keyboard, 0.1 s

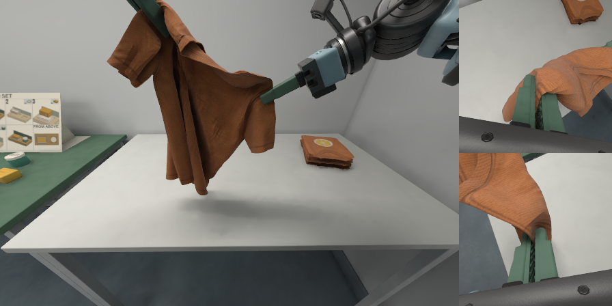R 80 68 339, -80 54 26, 30 -2 96, 2. L -115 -47 336, 46 73 51, 74 1 -68, 4. Base. Head 0 31. Camera 1211, 0 52 85, 100 0 0

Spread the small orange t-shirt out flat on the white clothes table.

R> d4 r7 s2 q1 l2 x2 L> a1 s3 e4 x3
